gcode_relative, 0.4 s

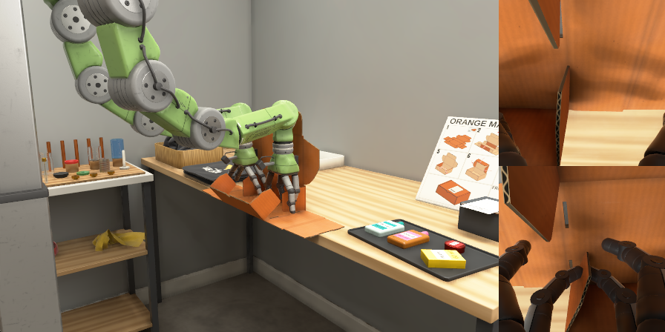R 563 -87 856, 2 0 -100, 1 100 0, 81, tips 18 -66 147, 18 31 147, -18 8 146, -18 -5 146. L 591 142 841, 10 -1 -99, 0 100 -1, 126, tips 18 99 129, 18 -97 132, -18 -103 129, -18 103 128. Base. Camera -161 -1003 1211, 54 82 -21, 83 -55 -1

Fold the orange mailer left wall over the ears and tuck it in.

T1 G91 G1 X-0.3 Y0.1 Z-0.1 A0.0 B0.0 C0.0 S85.1
T2 G91 G1 X-68.4 Y-10.8 Z55.9 A3.0 B3.8 C-5.3 S126.1
T2 M100 (thumb) -0.1 2.5 -1.0
T2 M100 (index) 0.0 -3.6 -1.7
T2 M100 (middle) 0.0 0.7 1.5
